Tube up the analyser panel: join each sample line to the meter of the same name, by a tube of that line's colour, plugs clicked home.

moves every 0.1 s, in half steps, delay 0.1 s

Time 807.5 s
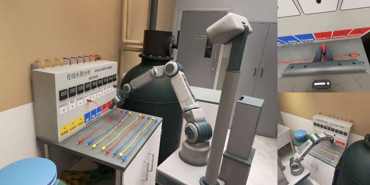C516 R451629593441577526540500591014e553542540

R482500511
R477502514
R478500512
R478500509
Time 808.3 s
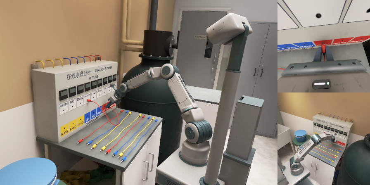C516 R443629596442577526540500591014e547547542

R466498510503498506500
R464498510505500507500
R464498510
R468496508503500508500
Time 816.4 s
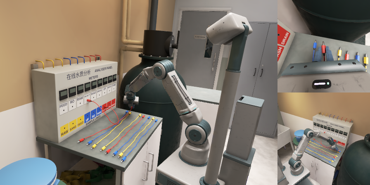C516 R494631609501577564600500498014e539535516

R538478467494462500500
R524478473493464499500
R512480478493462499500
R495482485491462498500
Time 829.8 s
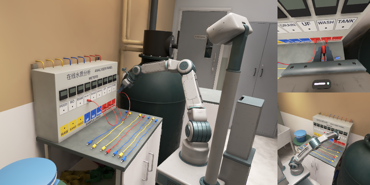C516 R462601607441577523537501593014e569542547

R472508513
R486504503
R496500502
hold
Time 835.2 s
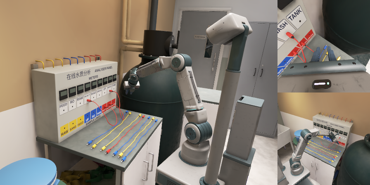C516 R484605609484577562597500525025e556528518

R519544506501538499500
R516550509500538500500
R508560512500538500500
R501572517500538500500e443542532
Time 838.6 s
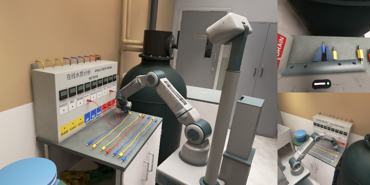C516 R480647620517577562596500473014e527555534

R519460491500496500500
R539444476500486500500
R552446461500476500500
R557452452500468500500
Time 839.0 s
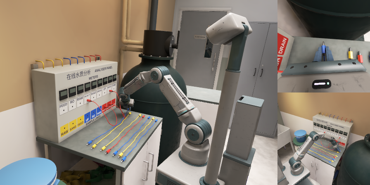C516 R487637616511576563599500483014e535544528

R554460449497464500500
R546464450496462499500
R536460452496462499500
R523456454494462500500
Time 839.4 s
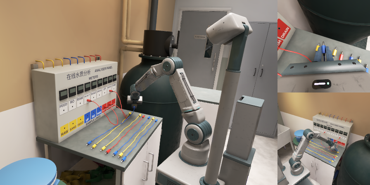C516 R497629606494577563600499510014e550530518

R511452456494462500500
R494448459493462499500
R480446460491462498500
R466444466491462495500
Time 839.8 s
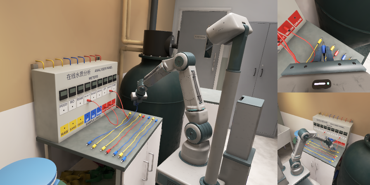C516 R497618597478580556593500536014e564524513

R458446469493460496500
R448450474494460497500
R447454478497460500500e523502516
R444460484500460500500
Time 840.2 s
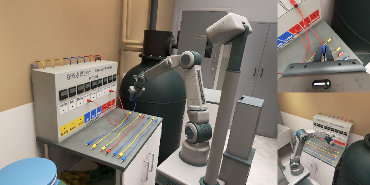C516 R487607591466583545579500561014e570523513

R443468488501460501500
R439474490503460503500
R437476494503462506500
R433480499505462507500
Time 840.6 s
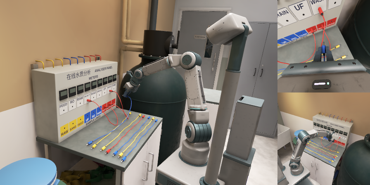C516 R475601589453581535559500581014e571525520

R428486505506462508500
R417498514503468508500
R412508522502476507500
R423514522
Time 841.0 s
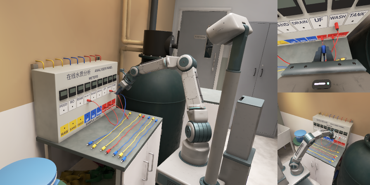C516 R461599590443578526541500591014e569530530

R446514518501496501500
R472508510
R488504508
hold
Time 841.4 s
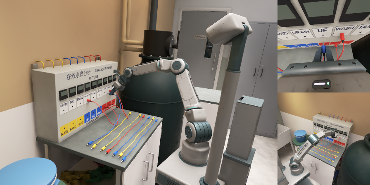C516 R450602594441577524538500593014e561538538

hold
R500500500
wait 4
R486498506501500501500
R472498510
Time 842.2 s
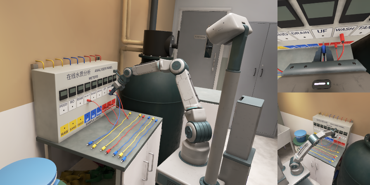C516 R450602594441577524538500593014e560538538

R467500513500498503500
R469500513
R474498511
R473498508501500501500
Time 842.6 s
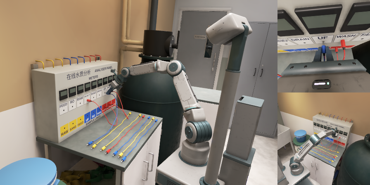C516 R444602596440577524537500593014e555542541

R466498510503500506500
R462500509
R461500510503500508500
R458500510
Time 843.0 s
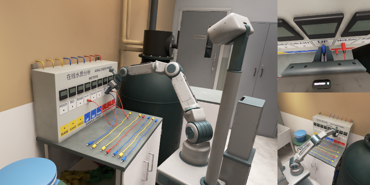C516 R442602597441577524537500593014e552544542

R464498507
R465498506503498508500
R475498504503498508500
R487498502503498506500
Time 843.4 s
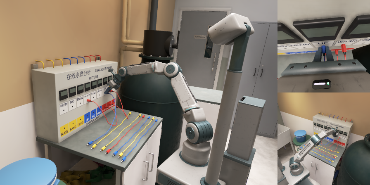C516 R441602597441577524538500593014e552544542

R494498500502500504500
R500498500
R501498499
hold
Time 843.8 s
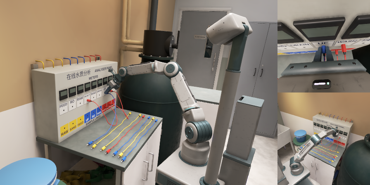C516 R441602597441577524538500593014e553543541

R500498500
Re505502507
hold
hold
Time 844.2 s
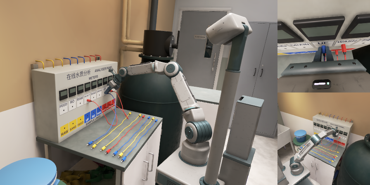C516 R441602597440577524538500593014e554543542

R503498500500500500511
hold
hold
R499500499
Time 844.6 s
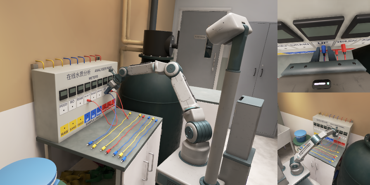C516 R442602598441577524538500593025e554543542

R500498497
R512484492
R531468487500498500500
R554460474500488500500
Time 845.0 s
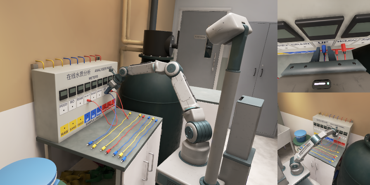C516 R443600597440577524538500593025e557541540

R569462460500478500500
R567476442500470500500
R552492423500464500500
R528508407499460499500e557494503
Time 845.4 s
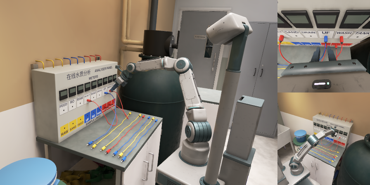C516 R456593587437576515522499598025e572534537

R511514399499458499500
R500520394499460499500
R495522390500460500500
R494524388500460500500
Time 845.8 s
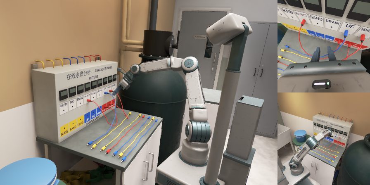C516 R458596566436577497494499600025e578534538

R492524390497460500500
R492522390499460499500
R492522390499460499500
R492522390500460500500
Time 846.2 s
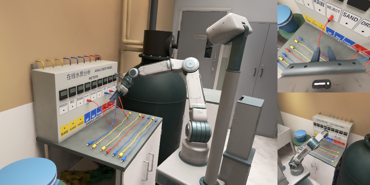C516 R457601543440577479466499594025e577537542

R492524393500460500500
R490528393500460500500
R486538397499460499500
R479548405499462499500
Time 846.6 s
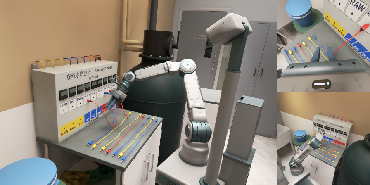C516 R455606520448577462440499580025e570541546

R472558412499464501500
R466570425499468501500
R459580438500472500500
R456584457500476500500
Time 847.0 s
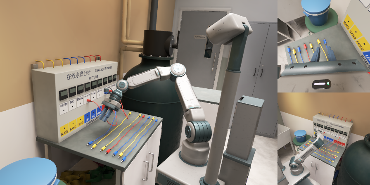C516 R449620503459576450422500563025e554552551

R456582468500480500500e422572518
R465568482500486500500
R474550490500492500500
R486526495500496500500
